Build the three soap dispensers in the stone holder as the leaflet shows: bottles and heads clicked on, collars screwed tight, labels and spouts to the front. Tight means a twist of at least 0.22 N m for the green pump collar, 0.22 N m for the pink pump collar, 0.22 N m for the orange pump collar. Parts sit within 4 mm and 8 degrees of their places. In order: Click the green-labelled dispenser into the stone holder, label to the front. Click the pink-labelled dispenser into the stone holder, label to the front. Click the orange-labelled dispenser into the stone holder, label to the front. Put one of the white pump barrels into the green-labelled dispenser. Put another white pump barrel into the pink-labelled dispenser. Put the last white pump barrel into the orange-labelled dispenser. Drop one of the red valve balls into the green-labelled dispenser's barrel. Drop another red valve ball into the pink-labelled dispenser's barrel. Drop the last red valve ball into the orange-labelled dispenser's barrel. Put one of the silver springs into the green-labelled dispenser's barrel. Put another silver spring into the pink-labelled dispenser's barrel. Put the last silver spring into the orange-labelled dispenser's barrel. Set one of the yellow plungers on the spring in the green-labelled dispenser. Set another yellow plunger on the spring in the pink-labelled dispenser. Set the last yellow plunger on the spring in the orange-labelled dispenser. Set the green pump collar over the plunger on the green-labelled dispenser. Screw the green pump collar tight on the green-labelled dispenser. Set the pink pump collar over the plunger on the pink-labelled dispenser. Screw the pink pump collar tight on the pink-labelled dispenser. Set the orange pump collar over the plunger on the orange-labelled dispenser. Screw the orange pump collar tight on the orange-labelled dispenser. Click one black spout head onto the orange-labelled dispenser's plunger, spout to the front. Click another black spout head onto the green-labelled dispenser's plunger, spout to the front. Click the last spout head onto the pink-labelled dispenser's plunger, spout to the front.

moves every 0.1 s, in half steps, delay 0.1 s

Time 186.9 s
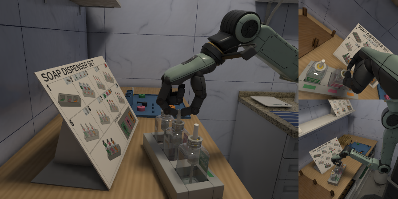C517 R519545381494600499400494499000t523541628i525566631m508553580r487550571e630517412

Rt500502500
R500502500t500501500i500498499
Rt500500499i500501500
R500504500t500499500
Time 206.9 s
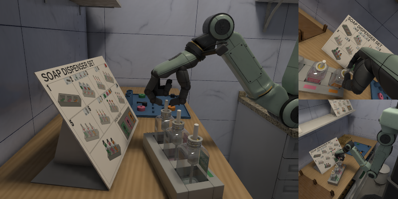C517 R513545402495600499400495499009t522535629i524575630m508552587r487549577e610546409

R500440500m500500502r500500502
R500444500t500501500
R500462500r500500501
R500484500
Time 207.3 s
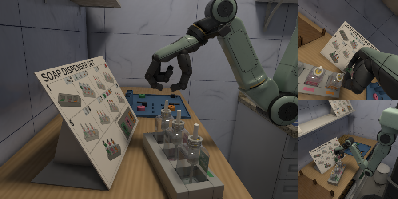C517 R513533402495600499400495500007t522537629i524575630m508552589r487549579e601545409

hold
hold
hold
Rt500499502i499502504m500500502
Rt501491510i499513514m499502516
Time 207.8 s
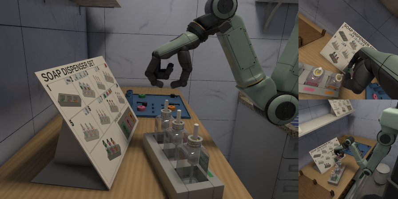C517 R513532402495600499400495500007t522537629i524575630m508552589r487548580e599544409

Rt501475520i500532520m498515540
Rt499460517i505542513m499550554
Rt499463507i507530504m501564540
Rt497477499i506513499m502554517
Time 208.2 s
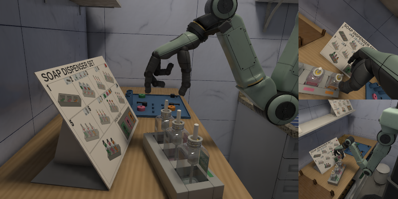C517 R513532402495600499400495500076t522504650i526615651m506583642r487548580e599544409

Rt498489498i504506499m502529502
Rt498495499
Rm500504500
R500500503t500506501i500497501m500498500
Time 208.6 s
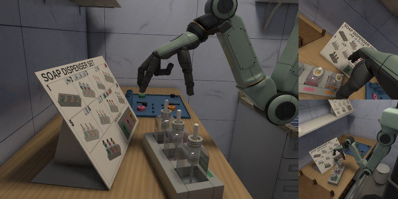C517 R513532402495600499400495500115t520487647i531625649m508625650r487548580e599544409

R498504521500502500500t500509501i500493501m500494500
R493508545500504500500t500511501i500490500m500491500
R490514570500506500500t500511500i500490499m500490500
R488518589500506500500t500511500i500491499m500490500
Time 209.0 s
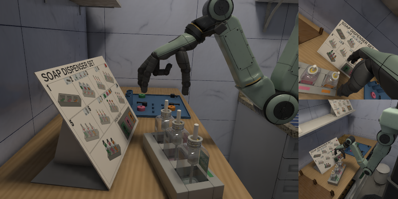C517 R512533409495600499400495501099t520498649i531615650m508618650r487548580e599544410

R487520600501508499500t500511500i500491500m500489500
R486520601501508499500t500511500i500490500m500489500
R486520601500508500500t500511500i500489500m500489500
R486522601500508500500t500511500i500489500m500489500
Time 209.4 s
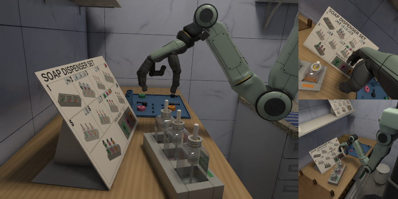C517 R509538430496600498400496507072t520512649i531603650m508604650r487548580e599544416

R486522601501508499500t500509500i500490500m500489500
R487522600503508500500t500502500i500495500m500495500
R487520600503508500500t500501500i500496500m500495500
R486520601501508499500t500499500i500499500m500499500
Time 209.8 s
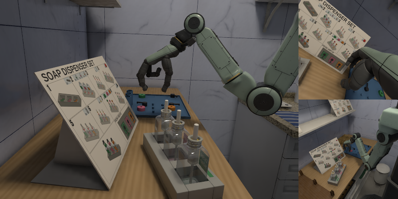C517 R507543453497600498401497512053t520521649i531592650m508593650r487548580e597543423

R486520601501508499500t500504500i500498500m500498500r500500498
R486522601503508500500t500501500m500499500r500500501
R487522600503508500500t500502500r500500501
R486520599501508499500r500500501
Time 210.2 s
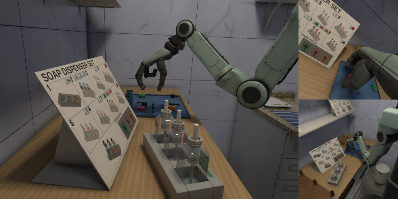C517 R503547475498600499402498518049t520522649i531590650m508591650r487548579e592540432

R486520599503508500500m500499500
R486520601501510501500
R486520601501510501500
R484520600503508500500
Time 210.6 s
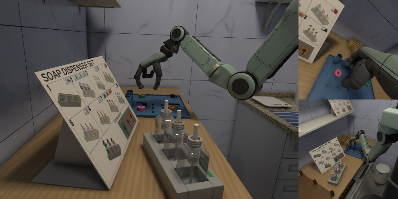C517 R501552497498600498403499525048t520523649i531590650m508590650r487548580e588535442

R486522599501508499500
R486520599501508499500
R484520600503508500500
R486520601503508500500
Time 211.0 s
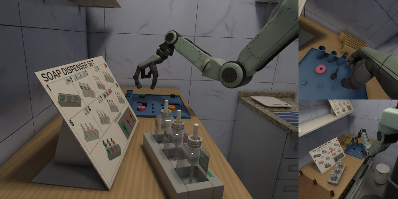C517 R498557520499600498405500530048t520523649i531590650m508590650r487548580e583528454

R486520596503508500500
R486518590503508500500
R486518579503506500500
R488520566503506500500
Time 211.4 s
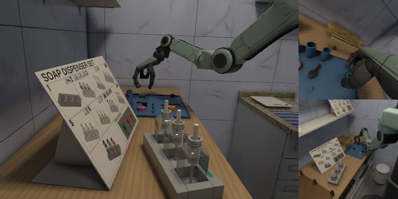C517 R495561541500600498406501535048t520523649i531590650m508590650r487548580e578516467

R488522558
R490526542503504500500
R494534522
R497532506
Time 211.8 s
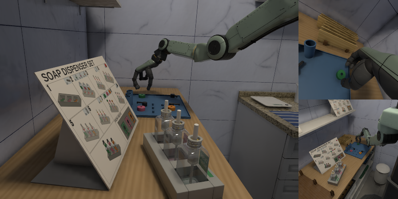C517 R494567552501600499408501538048t520523649i531590650m508590650r487548580e574505476

R496514498
R497502497
hold
hold
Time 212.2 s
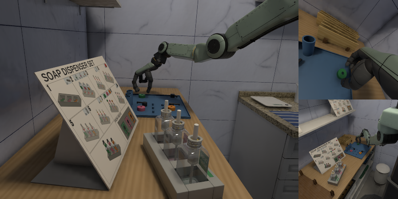C517 R493570552500600500408501538048t520523649i531590650m508590650r487548580e574504477

R497512494
R495526489t500502500i500499500m500499500
R496530490t500505500i500496500m500495500
R500524494
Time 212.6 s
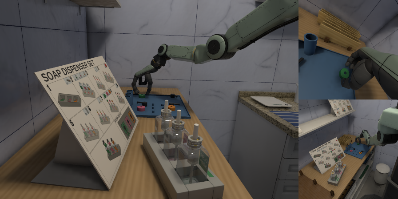C517 R493574551500600500408501538046t520524649i531589650m508589650r487548580e574504476

R501514499t500504500i500496500m500495500
Rt500504500i500496500m500495500
Rt500504500i500496500
Rt499500500i500499500m500500501
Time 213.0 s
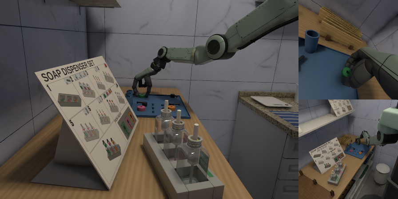C517 R493576550500600500408500538035t520529649i531584650m508583650r487548580e573504476

Rt500503499m500499499r500500499
Rt500507498i500499499m500497498r500500496
Rt501508498i499498499m500496498
Rt500508499i499496500m500495499r500500496
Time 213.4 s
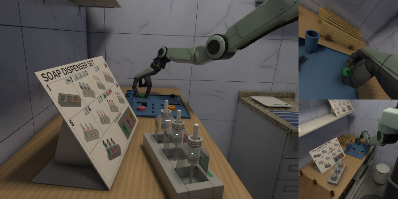C517 R493576550500600500408500538033t520531648i531583649m508583649r487548577e573504476

Rt500505499i500498500m500496499r500500497
R499492499r500500497e501496499
R500482500r500500497e501484499
R500470500r500501497e501470499
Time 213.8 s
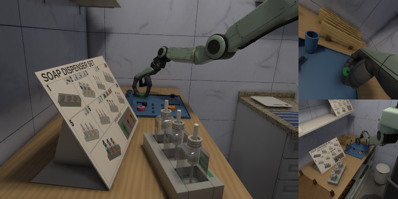C517 R493575550500600500408500538033t520530648i531583650m508582650r487548573e573504476

R500458500e501464499
R500452500r500501497e503466497
R501456499e503468497
R501466499500500500500e501464499
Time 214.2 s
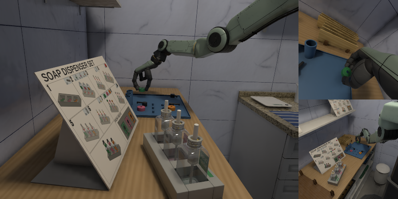C517 R493566550500600500408500538033t520530648i531583649m508582650r487550570e574497476

R500462500r500502499e500460500
R500462500e500458500
R500460500e500458500
R500460500e500460500
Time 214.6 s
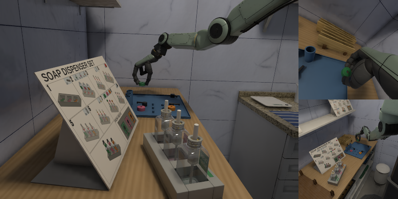C517 R493558550500600500408500538033t520530648i531583649m508582650r487552568e574489475

R500458500e500462500
R500462500e500462500
R500464500e500462500
R499464499e500462500
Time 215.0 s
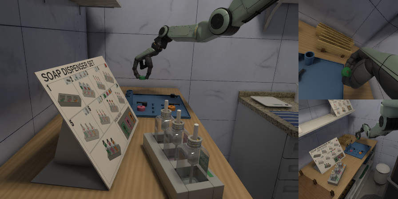C517 R493549550500600500408500538033t520530648i531583649m508582650r487552568e574480476

R499462499e500462500
R500462500e500462500
R500462500e500462500
R501466499e500462500
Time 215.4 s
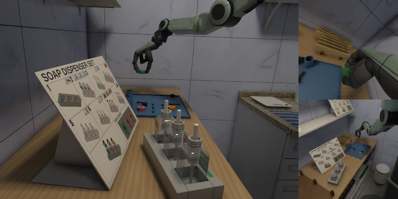C517 R493541550500600500408500538033t520530648i531583649m508582650r487552568e574472476

R501476499e499458501
R500488500e499472501
hold
hold
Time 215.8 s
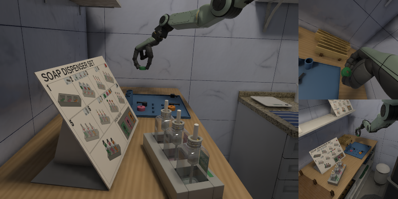C517 R493536550500600500408500538033t520530648i531583649m508582650r487552568e573464476

hold
hold
R502476487500496500500
R504456472500490500500
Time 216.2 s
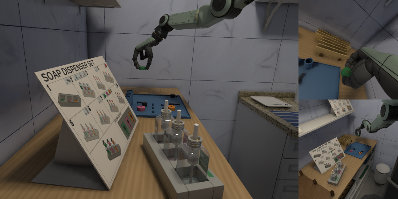C517 R493536550500600500407500538033t520530648i531583649m508582650r487552568e573464476

R509466445500482500500
R514486421500476500500t500507499i499497500m500495499
R515496406499472499500t500508499r500500499
R514496396499468499500
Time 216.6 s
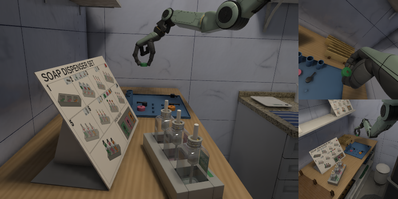C517 R495530537500600501403500524033t520530648i531583650m508582650r487552568e578475468

R514498390497464500500t501510498i500496499m500494498
R517500390497464500500i500495499
R517500390499466499500
R516498389499466499500
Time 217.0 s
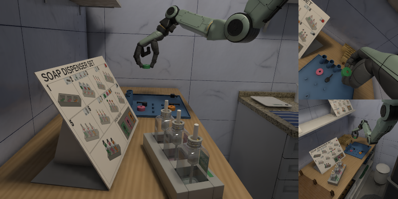C517 R498529514500600501400500499032t520531649i531582650m508582650r487552567e584486456

R514498390497464500500
R514498390497464500500
R517500390497466497500
R517500390497466497500
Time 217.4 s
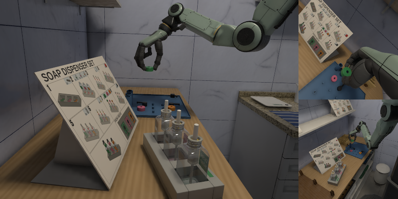C517 R502529490499600501404500474032t520531649i531582650m508582650r487552567e588494445

R516498389499466499500
R516498389497464500500
R517498390497464500500
R516498392499466499500
